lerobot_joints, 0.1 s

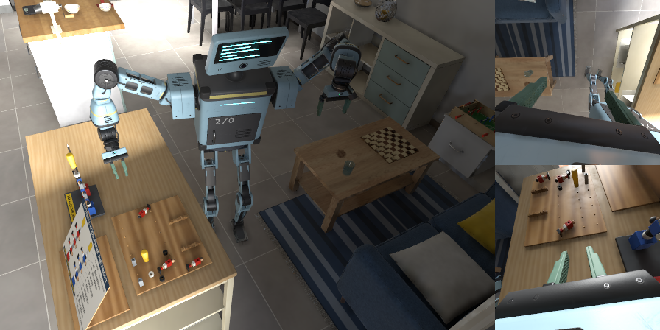R joints 11 123 -85 119 -107 -47 6, 193 -561 142, 70 20 -68, 28 -96 1, 33. L joints 14 132 25 105 137 -97 28, 334 367 513, 0 0 -100, 0 -100 0, 110. Torso joints 489. Base. Camera 1423 -359 1403, -67 23 -71, 25 97 8
{"right_j1.pos": 11.2, "right_j2.pos": 123.4, "right_j3.pos": -85.0, "right_j4.pos": 118.6, "right_j5.pos": -107.4, "right_j6.pos": -47.2, "right_j7.pos": 5.8, "right_grip.pos": 30, "left_j1.pos": 14.1, "left_j2.pos": 132.4, "left_j3.pos": 24.6, "left_j4.pos": 105.1, "left_j5.pos": 137.2, "left_j6.pos": -96.8, "left_j7.pos": 27.8, "left_grip.pos": 100, "t1.pos": 488.6, "forward.pos": 0.0, "left.pos": 0.0, "turn_left.pos": 0.0}

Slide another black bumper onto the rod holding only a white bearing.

{"right_j1.pos": 12.3, "right_j2.pos": 122.7, "right_j3.pos": -76.1, "right_j4.pos": 123.0, "right_j5.pos": -102.8, "right_j6.pos": -37.4, "right_j7.pos": 3.0, "right_grip.pos": 30, "left_j1.pos": 14.1, "left_j2.pos": 132.4, "left_j3.pos": 24.6, "left_j4.pos": 105.1, "left_j5.pos": 137.3, "left_j6.pos": -96.7, "left_j7.pos": 27.8, "left_grip.pos": 100, "t1.pos": 488.6, "forward.pos": 0.1, "left.pos": -0.1, "turn_left.pos": 0.0}
